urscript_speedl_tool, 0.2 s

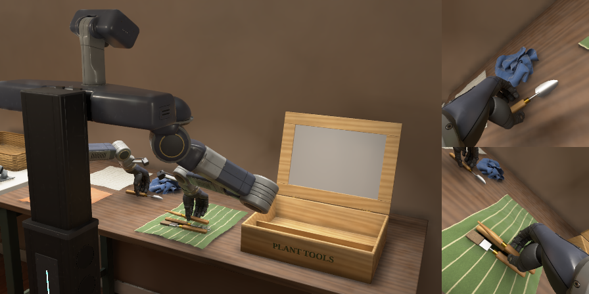R -96 666 1553, -6 100 2, 31 0 95, 12, tips 16 33 124, 22 61 125, 4 58 125, -13 55 121, -27 56 109. L -330 697 1879, 0 100 -1, -44 -1 -90, 33, tips 15 -23 124, 21 -71 125, 4 -71 125, -12 -71 122, -28 -73 109. Base. Camera 1538, 1 25 97, 100 -2 0

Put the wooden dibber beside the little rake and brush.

speedl(in_tool([0.009, -0.003, 0.072, 0.00, 0.00, 0.00]), a=5) # right
rq_move(255) # right
set_thumb([0.000, 0.000, 0.000]) # right
set_index([0.000, 0.000, 0.000]) # right
set_middle([0.000, 0.000, 0.000]) # right
set_ring([0.000, 0.000, 0.000]) # right
set_little([0.000, 0.000, 0.000]) # right
speedl(in_tool([0.000, 0.001, 0.021, 0.00, 0.00, 0.00]), a=5) # left
rq_move(167) # left
set_thumb([0.000, 0.000, 0.000]) # left
set_index([0.000, 0.000, 0.000]) # left
set_middle([0.000, 0.000, 0.000]) # left
set_ring([0.000, 0.000, 0.000]) # left
set_little([0.000, 0.000, 0.000]) # left
set_base([0.000, 0.000, 0.00])
